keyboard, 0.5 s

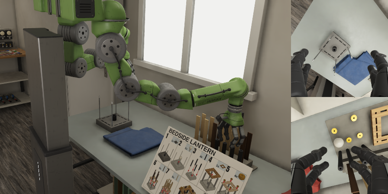R 402 611 1140, 0 100 0, -42 0 91, 50, tips 18 -33 147, 18 33 147, -18 33 147, -18 -33 147. L -134 487 1786, 0 100 -1, 99 0 -14, 126, tips 18 74 147, 18 -74 147, -18 -74 147, -18 74 147. Base. Camera 826, 1 34 94, 100 -4 0

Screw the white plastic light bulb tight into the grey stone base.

R> a1 f20
